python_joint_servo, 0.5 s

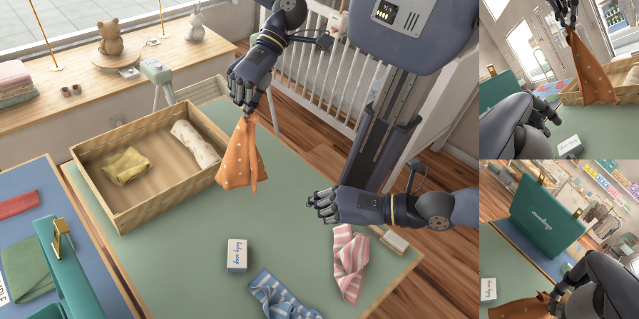R joints 104 38 -117 133 34 -71 102, 479 -87 1154, 20 4 -98, 96 16 21, 0, tips 14 36 124, 18 49 125, 6 45 62, -10 43 56, -22 42 51. L joints 59 64 -103 110 45 8 27, 440 132 1003, 13 -50 -86, -60 65 -47, 28, tips 15 -17 125, 15 -77 126, 6 -43 75, -10 -40 66, -22 -39 60. Torso joints 877. Base. Camera 872 329 1604, -46 -51 -72, -76 65 3
right.servo_j([1.823, 0.666, -2.050, 2.317, 0.587, -1.241, 1.780])
right.gripper.move(0.000)
right.move_thumb(0.014, 0.036, 0.124)
right.move_index(0.018, 0.049, 0.125)
right.move_middle(0.006, 0.045, 0.062)
right.move_ring(-0.010, 0.043, 0.056)
right.move_little(-0.022, 0.042, 0.051)
left.servo_j([1.027, 1.111, -1.794, 1.923, 0.786, 0.139, 0.467])
left.gripper.move(0.028)
left.move_thumb(0.015, -0.017, 0.125)
left.move_index(0.015, -0.077, 0.126)
left.move_middle(0.006, -0.043, 0.075)
left.move_ring(-0.010, -0.040, 0.066)
left.move_little(-0.022, -0.039, 0.060)
torso.move(0.877)
base.move(0.000, 0.000, 0.000)

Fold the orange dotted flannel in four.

right.move_thumb(0.017, 0.054, 0.118)
right.move_index(0.020, 0.031, 0.117)
right.move_middle(0.006, 0.045, 0.063)
right.move_ring(-0.010, 0.043, 0.055)
right.move_little(-0.021, 0.041, 0.052)
left.servo_j([1.439, 0.776, -2.198, 1.694, 0.885, 0.244, 0.996])
